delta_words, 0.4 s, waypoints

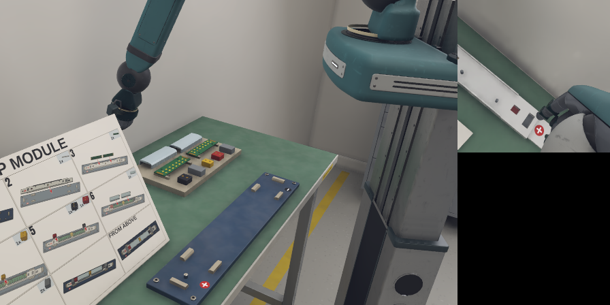R -232 520 942, 28 92 -26, -83 37 41, 72, tips 15 -12 123, 16 106 124, 6 44 74. Base. Camera 606, 4 43 90, 100 -9 0

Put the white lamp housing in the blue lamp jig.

R left 5 down 28 tipaway 0t500500500i500500500m500500500 B500500500
